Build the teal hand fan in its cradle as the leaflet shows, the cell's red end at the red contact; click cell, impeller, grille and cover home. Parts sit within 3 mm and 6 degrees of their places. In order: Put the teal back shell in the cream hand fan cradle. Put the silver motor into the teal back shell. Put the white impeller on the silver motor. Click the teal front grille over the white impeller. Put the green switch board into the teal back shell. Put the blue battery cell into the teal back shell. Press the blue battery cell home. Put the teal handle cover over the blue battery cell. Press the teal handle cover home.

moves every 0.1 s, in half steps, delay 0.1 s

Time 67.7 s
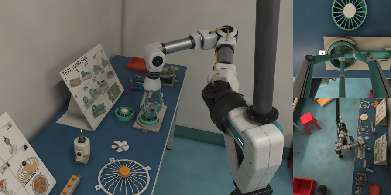C530 R518680521500600500568500573013t500486699i511506699m489506699e600589553

R501504502
R501508502
R502514501
R502516499
R502516499
hold
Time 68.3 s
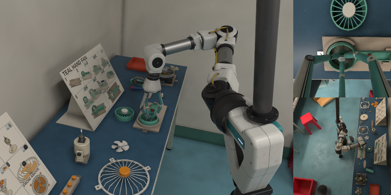C530 R518682521500600500568500573013t500486699i511506699m489506699e599589553

R502506499
hold
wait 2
Rt500504499i496497499m505497498
Rt500499500i500500501m501500500
Ri501500500m499500500
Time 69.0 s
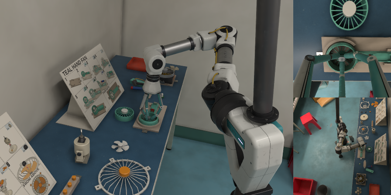C530 R518684521499600500568500573014t500486699i511506699m488507699e599589553

Rt500498500i502501500m499501500
Rt500498500i503502500m498501500
Rt500497500i503502500
Rt500495501i505503501m497502500
Rt500494501i505503501
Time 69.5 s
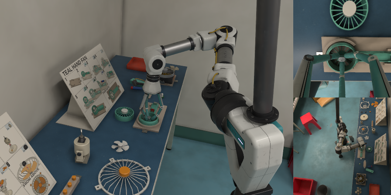C530 R518684521500600500568500573018t500484698i513507698m486508700e599589553

Rt500494501i505503501
Rt500499500m499501500
R498486493500504500500i499500500
R494466486500512500500t500502500i499499500
R482448468500530500500m499500500
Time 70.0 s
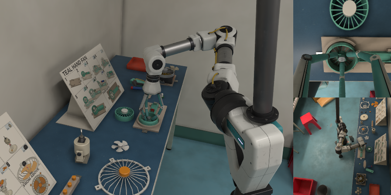C530 R518684521500600500568500573027t500479699i518510699m483510700e599589553

R468440443500550500500i501500500
R454444421500566500500t500496500i503502500m497502500e409524520
R441454405500576500500e380544527
R435466392500580500500
R432476387500580500500
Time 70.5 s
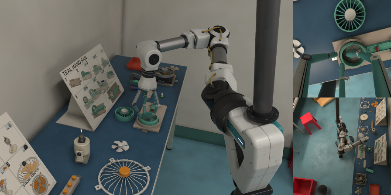C530 R511674511500600501587500549032t500477699i519511699m481511700e587591556

R432486386500570500500
R436494393499556502500
R439500398499544502500e319686464
R439508398499530502500e331656442
R438516395e348610433
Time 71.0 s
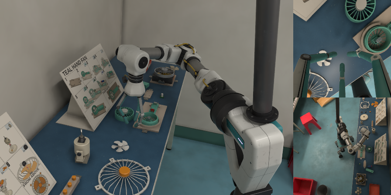C530 R498672491500600501600500507033t500477699i520511699m480512700e553619557

R445528406e384560441
R460534427e424526458
R477530454e464508480
hold
hold
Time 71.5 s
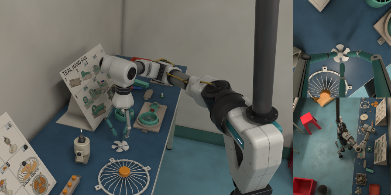C530 R488678474500600501600500500033t500477699i520511699m480512700e530633546

hold
R501498498
hold
R502498499
R505508497500498500500
R507518498
R507530498498496499500
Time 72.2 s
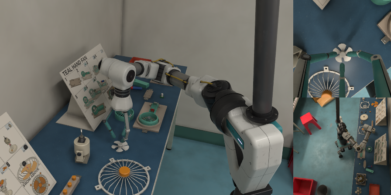C530 R488679474500600501600500500033t500477699i520511699m480512700e530634546

R507536498
R504540499
R502536499500500500500
R502526499
R502514499
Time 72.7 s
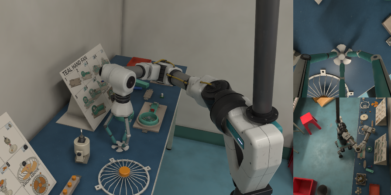C530 R488686474500600500600500502033t500477699i520511699m480512700e532634548

hold
Rt500502500i499499500m502498499
Rt500504500i496498500m505497499
Rt500504500m504497500
Rt500504500m504498500
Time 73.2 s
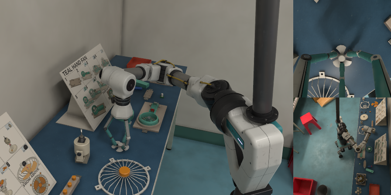C530 R488688474500600500600500501030t500479699i519511699m482510699e533635548

Rt500504500i497498500m503498500
Rt500504500i497498500m504498500
Rt500504500i497498500m504498500
Rt500499500i497498500m499500500
Ri497498501
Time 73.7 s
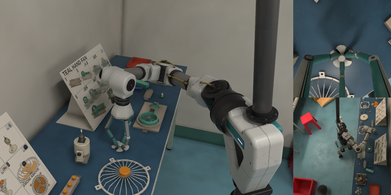C530 R488688474500600500600500501020t500484700i514508699m486508700e533635548

hold
Rt500508498i493496497m510494497
Rt500516495i484491493m520489493
Rt500519493i479488490m524487490
hold
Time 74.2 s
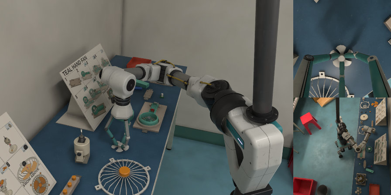C530 R488688474500600500600500501017t500484699i512507699m487507699e533635548

Ri479487490m522486490
Rt500517494m523486490
Ri478486490
Rt500518494m524485489
hold
R502496499t500519493i477485489m525485488
R504476501
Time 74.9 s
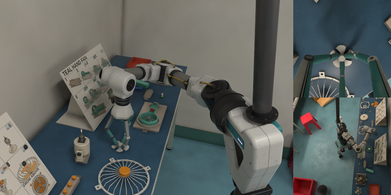C530 R488688474500600500600500501016t500485698i511507699m487508699e533635548

R508454508500504500500
R522432531500514500500
R538422556500526500500
R556426582500536500500
R568438600500542500500
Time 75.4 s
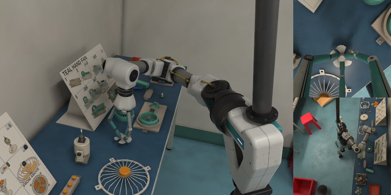C530 R493677481500600500600500491016t500485698i512507699m488508699e540628552

R575454612500546500500
R577464617500548500500e700360535
R579476620500550500500
R579484620500552500500
R577496617500552500500
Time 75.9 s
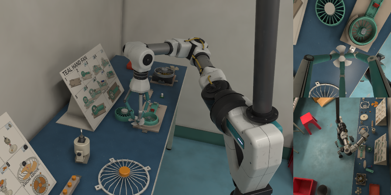C530 R507671503500600500592500460016t500485698i512507699m488508699e577602559

R573506612500548500500
R560520589500538500500
R544530564500528500500
R525526536
R514516518
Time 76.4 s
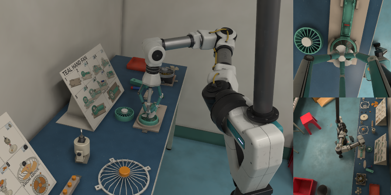C530 R518675520500600499579500439016t500485698i512507699m488508699e600591553

hold
R504500501
R502498499502500501500
hold
hold
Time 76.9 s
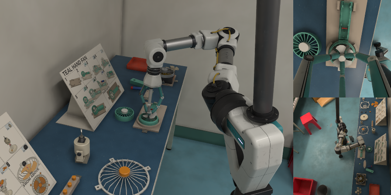C530 R518676521500600500578500438016t500485698i512507699m488508699e601591553

R501502496500502500500
R502508494e495510505
R501514496
R503514497
R502514499
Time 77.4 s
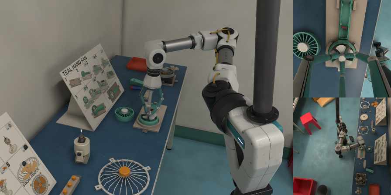C530 R518677521500600500578500437016t500485698i512507699m488508699e600591554

R502514499
R502516499
R501516498i477487489m525484488
R501520498
R501524498
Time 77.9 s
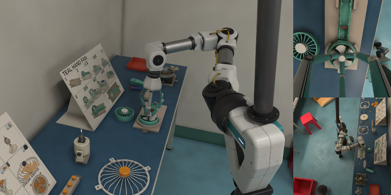C530 R518679521500600500578500437016t500485698i512507698m488508698e600592554

R501522498500500500500
hold
R501512498
R501506498
R501500498
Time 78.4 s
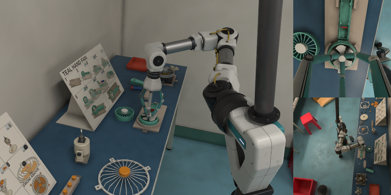C530 R518680521500600501578501437016t500486698i512507697m488508698e600592554

R502498499
R502498499
R502498499
hold
hold
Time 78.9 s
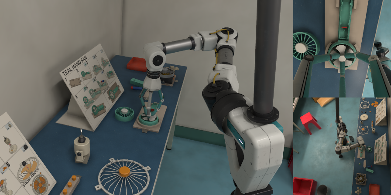C530 R518679521500600500578500437016t500486698i512507698m488508698e600592554

Rt500515495i482489493m518488492
Rt500505499i494496498m506496498
Rt500499500i501500500m499500500
Rt500499500i501501500m499500500
Rt500498500i502501500m499501500
Rt500498500i502501500m499501500
Rt500498500i503502501m498501500
hold
